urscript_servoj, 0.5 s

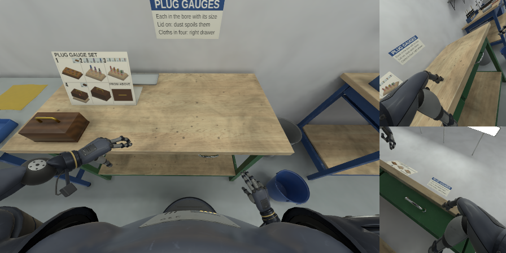R joints -5 57 -84 84 -115 -86 156, 270 -275 806, 82 31 -49, 46 17 87, 96, tips 15 -10 124, 24 103 125, 6 104 126, -10 41 66, -21 39 60. L joints 70 106 -111 134 135 -5 -74, 340 298 991, 26 -22 -94, -72 61 -34, 96, tips 15 12 123, 24 -103 125, 7 -106 125, -10 -40 66, -22 -39 59. Torso joints 791. Base. Head 0 54. Camera 122 0 1493, 58 0 -81, 0 -100 0
servoj([-0.0799, 0.9918, -1.4584, 1.4698, -1.9999, -1.4952, 2.7157]) # right
rq_move(0) # right
set_thumb([0.015, -0.010, 0.124]) # right
set_index([0.024, 0.103, 0.125]) # right
set_middle([0.006, 0.104, 0.126]) # right
set_ring([-0.010, 0.041, 0.066]) # right
set_little([-0.021, 0.039, 0.060]) # right
servoj([1.2264, 1.8430, -1.9317, 2.3308, 2.3587, -0.0944, -1.2967]) # left
rq_move(0) # left
set_thumb([0.015, 0.012, 0.123]) # left
set_index([0.024, -0.103, 0.125]) # left
set_middle([0.007, -0.106, 0.125]) # left
set_ring([-0.010, -0.040, 0.066]) # left
set_little([-0.022, -0.039, 0.059]) # left
set_torso([0.791])
set_base([0.000, 0.000, 0.0000])
set_head([0.0015, 0.9493])

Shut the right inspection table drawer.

servoj([-0.0896, 1.0012, -1.4607, 1.4830, -1.9965, -1.4987, 2.7107]) # right
set_thumb([0.015, -0.012, 0.123]) # right
set_index([0.024, 0.105, 0.125]) # right
set_middle([0.006, 0.107, 0.126]) # right
set_little([-0.021, 0.039, 0.059]) # right
servoj([1.2752, 1.8719, -1.9884, 2.3379, 2.3705, -0.0968, -1.3201]) # left
set_index([0.024, -0.105, 0.124]) # left
set_ring([-0.010, -0.041, 0.066]) # left
set_little([-0.021, -0.039, 0.059]) # left
set_base([0.000, 0.000, 0.0004])
